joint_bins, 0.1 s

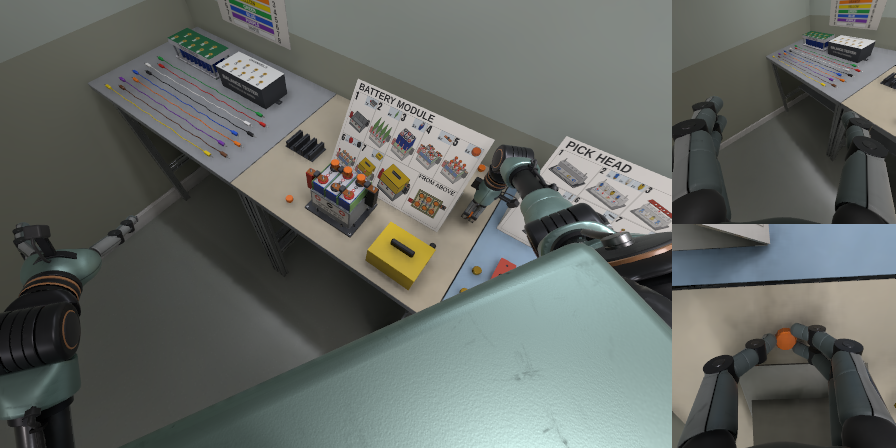R joints 18 41 42 43 -70 -152, 422 -612 25, 3 2 -100, -50 87 0, 16, tips 0 -17 145, 12 15 147, -12 17 147. L joints -13 17 136 0 -55 92, 530 281 349, 93 4 -37, -5 -97 -25, 126, tips 0 75 145, 12 -74 147, -12 -74 147. Torso joints 935. Base. Camera 115 -28 801, 47 -20 -86, -39 -92 0

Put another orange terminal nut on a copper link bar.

124 130 136 130 124 132 1 128 128 128 128 128 128 128 128 128 128 128 128 128 128 128 255 128 128 128 128 128 128 128 128 128 128 128 128 128
